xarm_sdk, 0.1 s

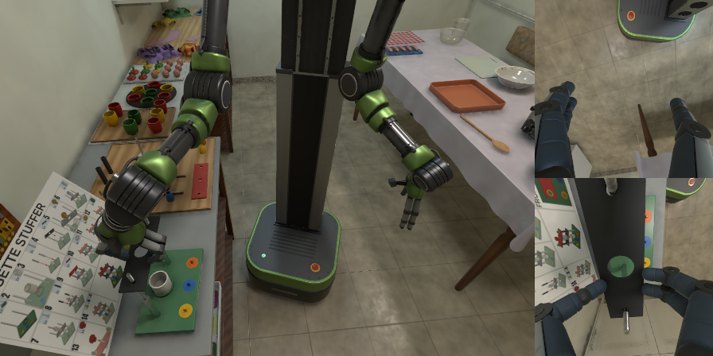R 648 -270 207, -2 1 -100, -32 95 1, 43, tips 0 -30 129, 12 30 130, -12 30 131. L 170 390 24, 0 0 -100, -100 0 0, 126, tips 0 75 145, 12 -74 147, -12 -74 147. Base. Camera 906 117 809, -68 -20 -70, -26 96 -2
right.set_servo_cartesian([648.3, -269.6, 206.6, 179.4, -0.7, -161.1])
right.set_gripper_position(289)
right.move_thumb(0.0, -30.1, 129.3)
right.move_index(11.5, 30.1, 130.4)
right.move_middle(-11.5, 29.8, 131.4)
left.set_servo_cartesian([170.1, 390.0, 24.1, -179.9, -0.1, -89.8])
left.set_gripper_position(850)
left.move_thumb(0.0, 75.2, 145.4)
left.move_index(11.5, -74.1, 146.5)
left.move_middle(-11.5, -74.1, 146.5)
base.move(0.0, 0.0, 0.0)

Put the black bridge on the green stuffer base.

right.set_servo_cartesian([648.4, -269.7, 190.4, 179.4, -0.6, -161.1])
right.set_gripper_position(186)
right.move_thumb(0.0, -2.6, 113.1)
right.move_index(11.5, 7.0, 119.5)
right.move_middle(-11.5, 6.2, 118.8)
left.set_servo_cartesian([170.2, 389.9, 24.1, -179.9, -0.1, -89.8])
base.move(0.2, 0.0, 0.0)
